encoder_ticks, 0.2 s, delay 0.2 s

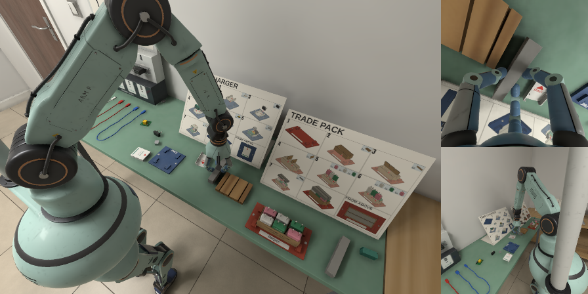R joints 32 38 117 5 22 -129, 367 -235 869, 0 0 -100, -3 100 0, 28, tips 0 -23 147, 18 12 146, -18 12 146. Torso joints 322. Base. Camera -69 -494 1537, 59 34 -73, 52 -86 2
2412,2480,3375,2105,2304,585,28,0,-23,147,18,12,146,-18,12,146,322,0,0,2048

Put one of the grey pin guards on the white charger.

2448,2400,3362,2096,2397,670,13,0,-19,146,18,9,146,-18,9,146,322,0,0,2048
